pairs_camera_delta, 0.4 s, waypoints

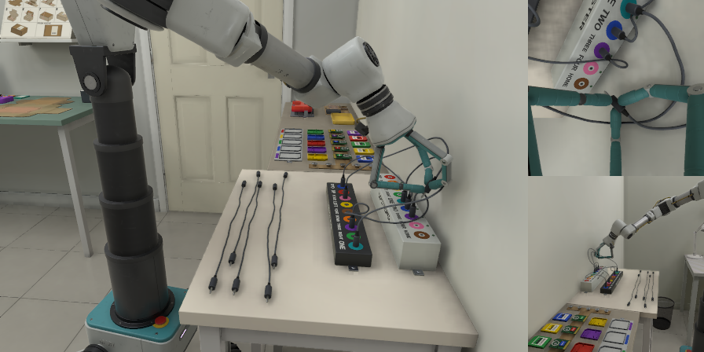R 322 40 702, 58 79 20, 81 -54 -21, 11, tips 0 -13 166, 9 5 167, -11 6 166. Base. Camera 426, 0 -93 -38

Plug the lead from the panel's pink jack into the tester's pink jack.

position x=+4 y=+44 z=+18 rotation rx=+0.0 ry=+0.1 rz=-0.4 grip=-11 thumb thumb_x=+0 thumb_y=+7 thumb_z=-4 index index_x=-11 index_y=-6 index_z=-6 middle middle_x=+9 middle_y=-5 middle_z=-5 | base forward=+0 left=+0 turn_left=+0.0
